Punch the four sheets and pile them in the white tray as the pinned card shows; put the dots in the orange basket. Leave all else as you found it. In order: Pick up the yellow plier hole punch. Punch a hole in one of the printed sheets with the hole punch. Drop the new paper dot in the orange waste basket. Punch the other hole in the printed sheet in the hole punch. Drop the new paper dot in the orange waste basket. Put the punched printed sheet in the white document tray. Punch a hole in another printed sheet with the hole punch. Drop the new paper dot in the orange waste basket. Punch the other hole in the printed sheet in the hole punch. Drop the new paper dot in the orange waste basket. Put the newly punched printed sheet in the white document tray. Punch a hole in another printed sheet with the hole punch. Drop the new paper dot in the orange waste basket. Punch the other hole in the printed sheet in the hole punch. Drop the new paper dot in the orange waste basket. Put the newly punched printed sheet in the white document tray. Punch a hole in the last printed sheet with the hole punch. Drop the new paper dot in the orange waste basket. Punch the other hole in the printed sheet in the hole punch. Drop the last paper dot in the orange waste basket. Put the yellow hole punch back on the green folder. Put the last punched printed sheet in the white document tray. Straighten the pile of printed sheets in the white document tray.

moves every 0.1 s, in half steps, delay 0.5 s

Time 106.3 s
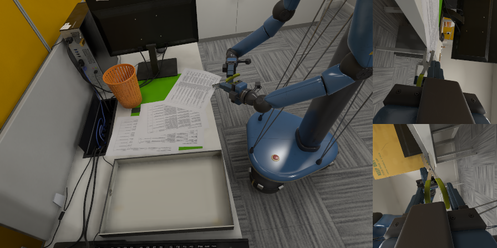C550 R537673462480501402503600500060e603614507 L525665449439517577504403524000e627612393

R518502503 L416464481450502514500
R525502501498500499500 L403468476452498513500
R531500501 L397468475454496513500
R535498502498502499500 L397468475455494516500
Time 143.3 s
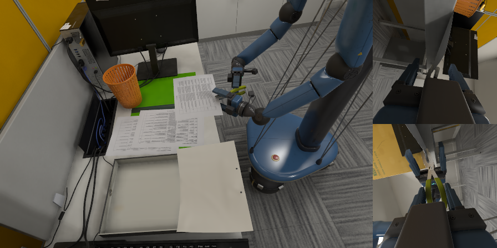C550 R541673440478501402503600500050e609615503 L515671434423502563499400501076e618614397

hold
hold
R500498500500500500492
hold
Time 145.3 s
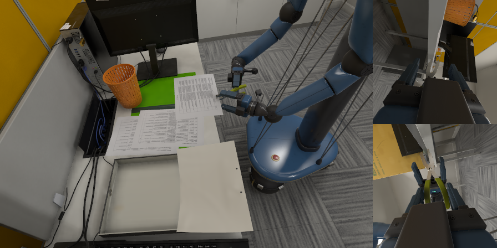C550 R541673440478501402503600500060e609615503 L523670428414504552496400502076e630611397

hold
hold
L500498500500500500460
L500498500500500500460
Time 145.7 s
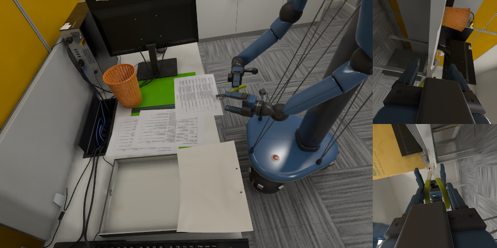C550 R541673440478501402503600500060e609615503 L526670425411506546495400503076e634610396

L500500500500500500460
L500500500500500500460
L500500500500500500460
L500500500500500500460
L500500500500500500473
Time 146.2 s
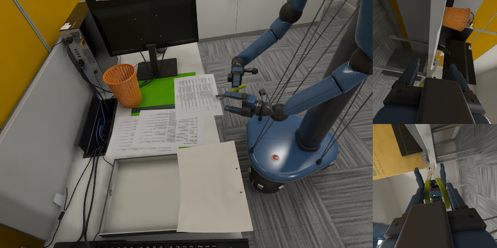C550 R541673440478501402503600500060e609615503 L526670425411505546495400503076e634610396

hold
hold
hold
L501488504488504498500
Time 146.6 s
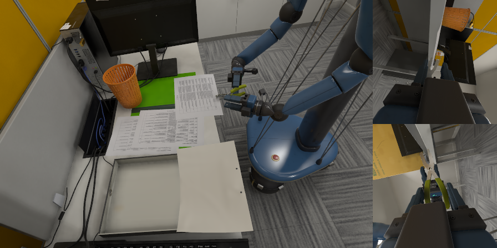C550 R541673440478501402503600500060e609615503 L526670425411505546495400503027e634610396

L501470509465512498500
L501460509451516495500
L500462506451516495500
L500464506455514497500
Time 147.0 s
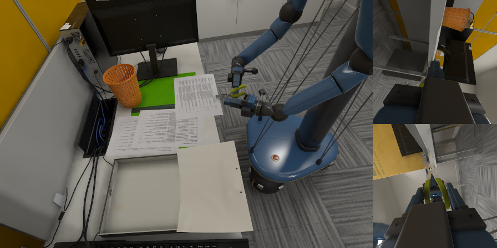C550 R541673440478501402503600500060e609615503 L526670425411505546495400503000e634610396

L498466506457514497500
L496468507459514498500
L492470506459514498500
R506500502 L474470509459514498500
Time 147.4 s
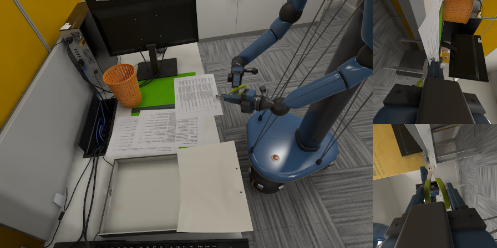C550 R541673440478501402503600500060e609615503 L526665426415518550494403525000e641607397

R510502503 L451470510458514500500
R515504505 L433470513458514502500
R527500506 L418470517455516503500
R538498507 L405468517455516503500
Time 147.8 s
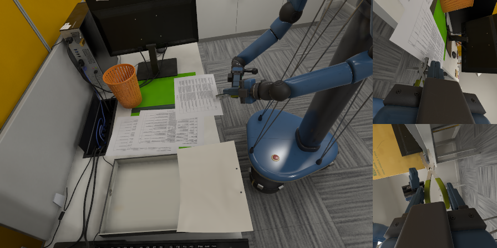C550 R541673441478501402503600500060e609615503 L526657428422537549496417556000e646605395

R541498508501500498500 L403468516455516505500
R536498507 L405468517455516505500
R520498504 L405466517455516503500
L401466516459516504500
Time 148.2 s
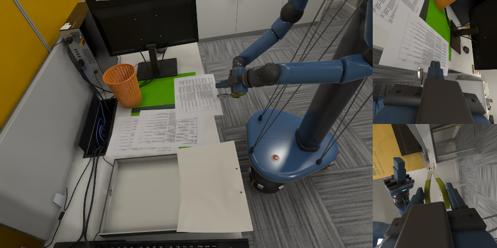C550 R543673441478501402503600500060e611615503 L516650430427553543503439579000e637609391

L400466513465514504500
L400466507474510504500
L401464503484506505500
L400464499492502506500
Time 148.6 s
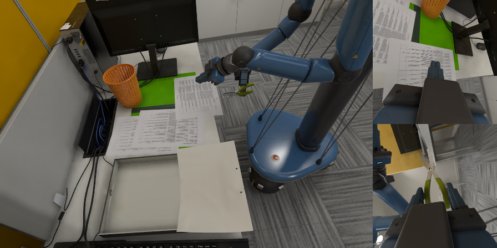C550 R551673443478502403504600501060e620615504 L495643433430564532515470594000e613615395

L399464496498500506500
L399464496503500505500
L399464494503500505500
L401468497502500507500
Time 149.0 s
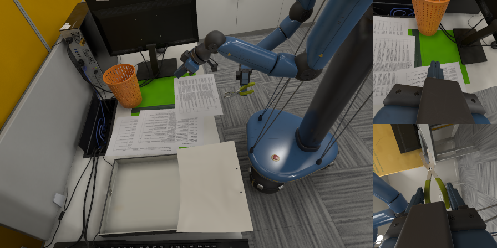C550 R552673443478502402504600501060e621615504 L472636436431569521526496597000e587614402

L408478501
L418486508501500502500
L426496515
L433502519
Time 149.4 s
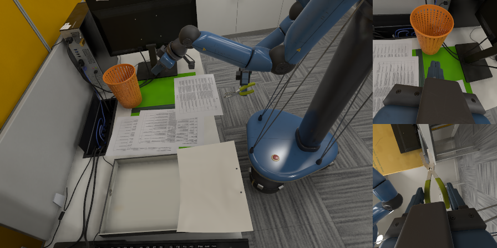C550 R552673443478502402504600501060e621615504 L449628435429567520527500596000e567608405

L435504522
L446506519
L474504511
L495502503
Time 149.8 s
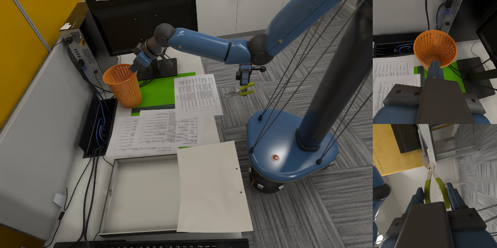C550 R552673443478502402504600501060e621615504 L428623435427565520527500596000e549597408

hold
hold
hold
hold
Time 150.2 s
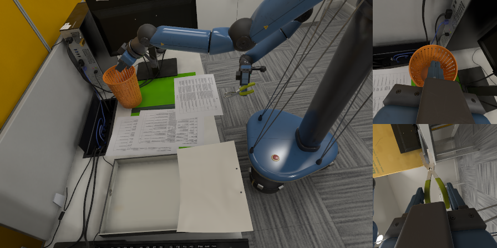C550 R552673443478502402504600501060e621615504 L413623439427565520527500596000e535583411

hold
L501500502
hold
hold
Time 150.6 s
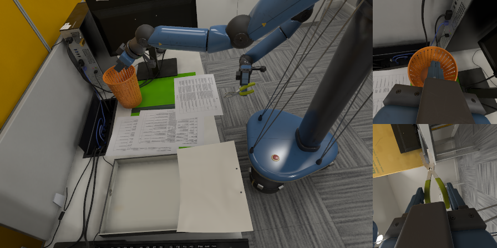C550 R552673443478502402504600501060e621615504 L413623439426565521527500596000e535583411

hold
L500500500500500500536
hold
hold
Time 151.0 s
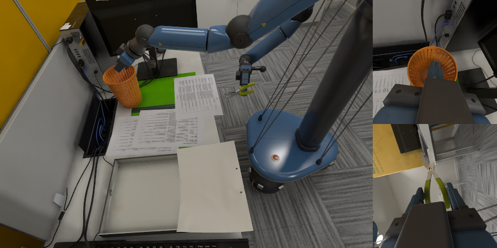C550 R552673443478502402504600501060e621615504 L413624439426565521527500596000e535583411

hold
hold
hold
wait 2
L514498496
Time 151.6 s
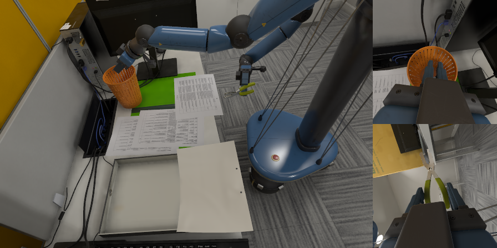C550 R552673443478502402504600501060e621615504 L413624439427565521527500596019e535583411

L549498484
L581500475
R502498499 L594498472
L597500475
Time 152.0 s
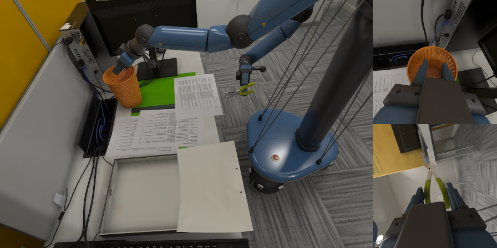C550 R552673443478502402504600501060e621615504 L413624439426565521527500596036e535583411

L601510483499498496500
L600518493497498489500
L601526504496496484500
L601532510495496482500
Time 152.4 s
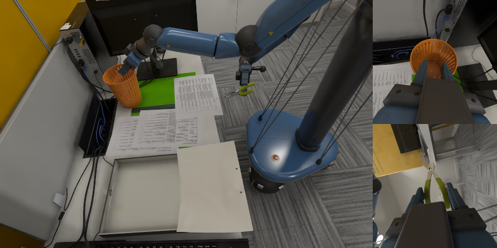C550 R551673443478502402504600501060e621615504 L423624436427565521527500596036e544593409

L601534512496496480500
L600534514496496480500
L600534514496496480500
L602534515496494480500
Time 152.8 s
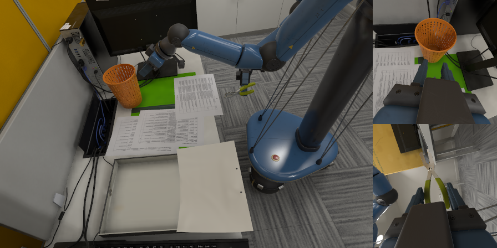C550 R552673443478502402504600501060e621615504 L448626433430568519526500597036e567607405

L602534515496494480500
L602534515496496480500
L602534515496496480500
L602532515494496479500
